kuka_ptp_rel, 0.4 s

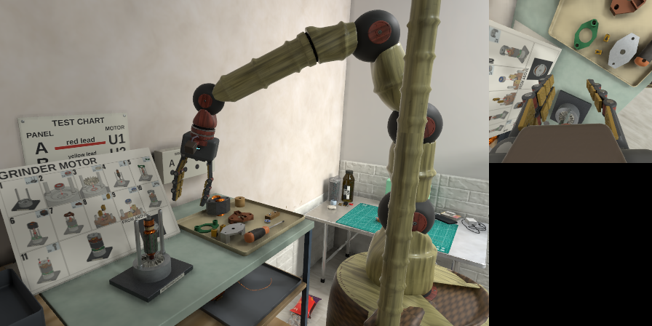R joints -40 1 17 97 -4 51 91, 478 360 157, 22 11 -97, -72 -65 -24, 65. Torso joints 64. Camera -244 781 440, 74 -64 -22, -65 -76 0

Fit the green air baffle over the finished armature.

PTP_REL {A1 7.10, A2 6.14, A3 0.05, A4 -4.20, A5 3.12, A6 6.22, A7 15.97}
